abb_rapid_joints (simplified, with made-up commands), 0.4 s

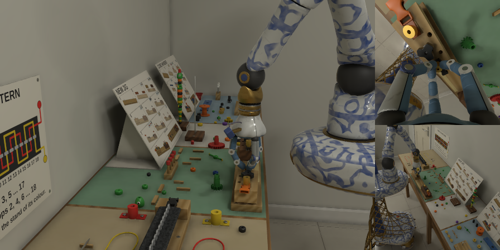R joints -64 32 -50 137 51 32 36, 353 106 85, 0 0 -100, 45 -89 0, 7, tips 0 -10 143, 9 8 145, -8 -9 139. Torso joints 566. Base. Camera 350 1173 503, 15 -95 -27, -99 -16 -1
MoveAbsJ [-64.1,31.8,-50.1,136.9,50.8,31.7,35.8], v10, fine, tool0;
g_MoveTo 6.8;
Set_thumb [0.0,-9.8,143.4];
Set_index [8.9,8.3,145.1];
Set_middle [-8.0,-9.3,138.9];
Set_torso [566.1];
Set_base [0.0,0.0,0.0];

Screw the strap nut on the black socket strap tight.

MoveAbsJ [-64.3,31.9,-51.0,137.5,51.5,31.9,38.7], v10, fine, tool0;
g_MoveTo 3.5;
Set_thumb [1.0,3.1,136.9];
Set_index [-13.6,-3.1,129.2];
Set_middle [8.8,-5.3,131.3];
Set_base [0.0,-0.2,0.0];
